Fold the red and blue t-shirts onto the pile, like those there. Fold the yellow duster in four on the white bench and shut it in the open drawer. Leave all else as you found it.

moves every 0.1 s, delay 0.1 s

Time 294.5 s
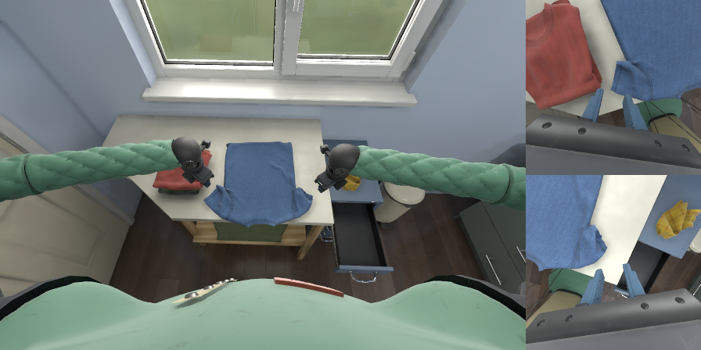C558 R556681352500599514584492554035e669601295 L444681359500599514580509441036e331599301 E500557

hold
R500500499
hold
hold
hold
R496499510499503500500e492501513 L502498509499497499500
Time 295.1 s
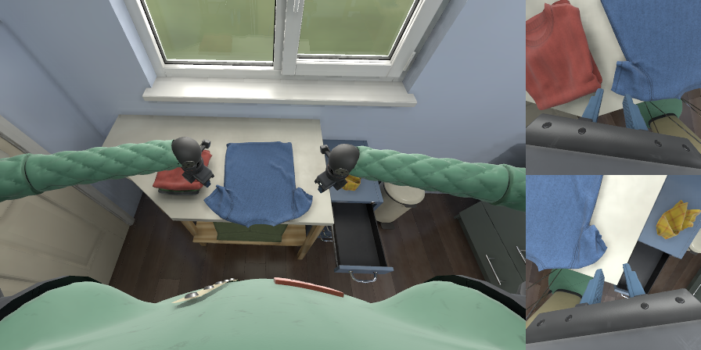C558 R556681352500599514584492554035e669601295 L444681359500599514580509441036e331599301 E500557

R492499523498506501500 L504499522499494498500
R489500535498509502500 L506500534498491498500
R487501543498511502500 L507501540497489498500
R485501545498512502500 L508500542497488498500e521507525
R485500544498512502500 L508501541498488498500e521506524
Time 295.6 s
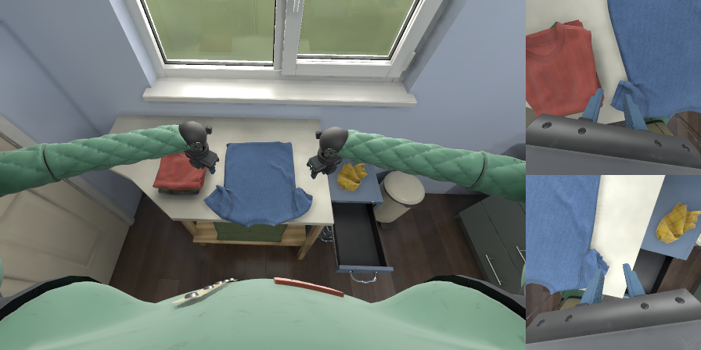C558 R551682370499599510591496541035e662604304 L447682375501599510588504453036e337602307 E500557

R486500542498512502500 L508500539498488498500
R485500542498512502500e471510527 L508501538498488498500
R485502542498512502500e470509528 L508503537498489498500
R485503542498511502500e469509527 L508504537498490498500
R486507542498510502500e466510526 L508507537498490498500
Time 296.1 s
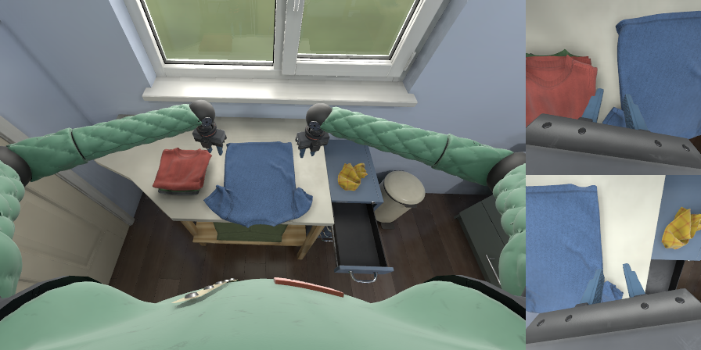C558 R543684393498600506598501519035e648609317 L451684397503600505597498474036e348605318 E500557

R486512541498508501500 L509511536498492499500
R486517539498507501500 L509516534498493499500
R486519538499507501500 L509519533498493499500
R487520535499507501500 L508520529499493500500
R488519530499506501500 L507519524499494500500
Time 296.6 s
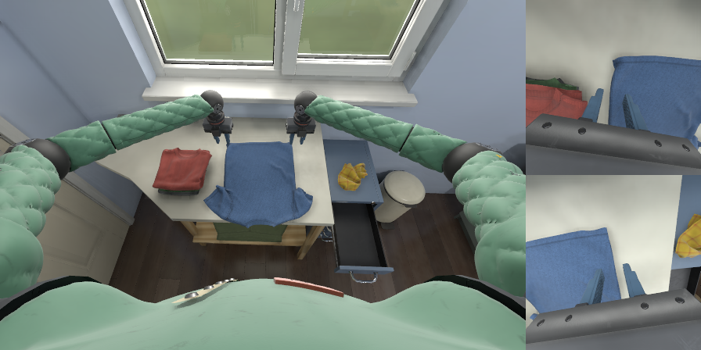C558 R535693416496600501600504504035e631615328 L456693416505600501599495489036e363610327 E500557

R491517524499505500500 L506516519499495500500
R494512517500504500500 L504511514500496500500e523505512
R497505508 L502505507
R499500501
hold
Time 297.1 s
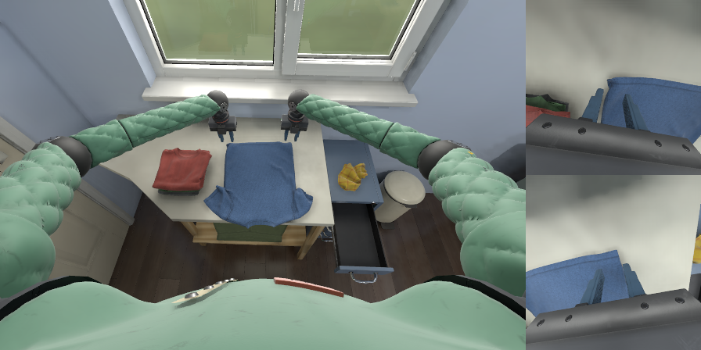C558 R531700425495600500600505496035e618619333 L458700424505600500600495496036e372614332 E500557

hold
hold
hold
R501510500 L501510500
R502520500e486507504 L500521499
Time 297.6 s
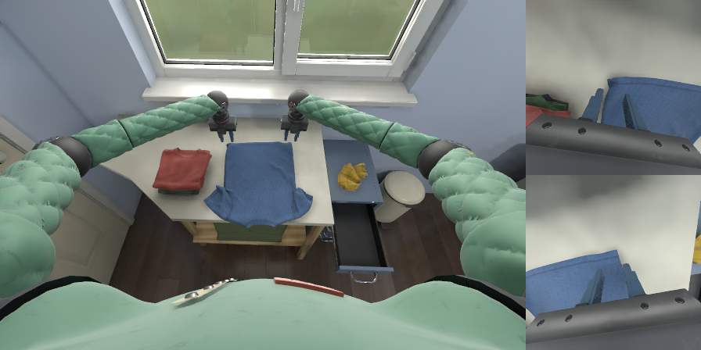C558 R531702426495600500600505497035e618620334 L458702424505600500600495496036e373615332 E500557

R502524500e485508503 L500525498
R501521500e484509502 L500522499
R500513498 L500513499
L500502499500499500500
hold
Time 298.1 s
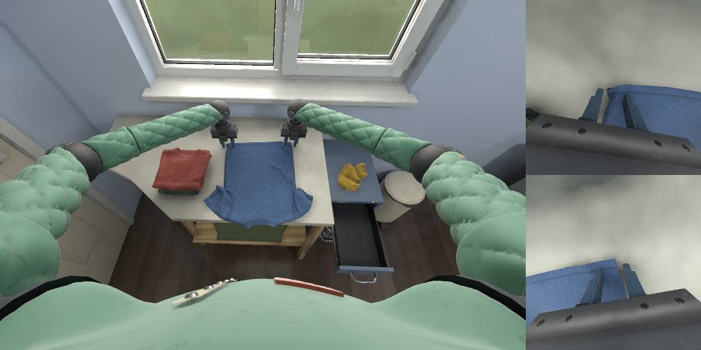C558 R532712426495600500600505496035e615622333 L458712424505600500600495497036e376618331 E500557

L501498498
hold
L500499499
hold
R501498500
hold
